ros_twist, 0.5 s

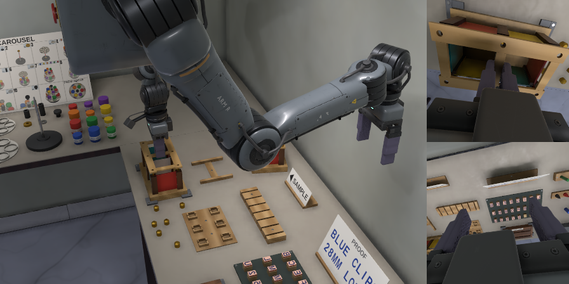R 546 -97 368, 0 0 -100, 0 -100 0, 94. L 132 428 113, 0 0 -100, 0 -100 0, 13. Base. Camera -82 -958 1035, 23 81 -54, 96 -29 -3

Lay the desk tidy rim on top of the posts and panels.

right_twist: {linear: {x: 0.000, y: 0.000, z: 0.000}, angular: {x: 0.00, y: 0.00, z: 0.00}}
right_gripper: {position: 0.094}
left_twist: {linear: {x: -0.001, y: 0.001, z: -0.011}, angular: {x: 0.00, y: 0.00, z: 0.00}}
left_gripper: {position: 0.000}
cmd_vel: {linear: {x: 0.000, y: 0.000}, angular: {z: 0.000}}
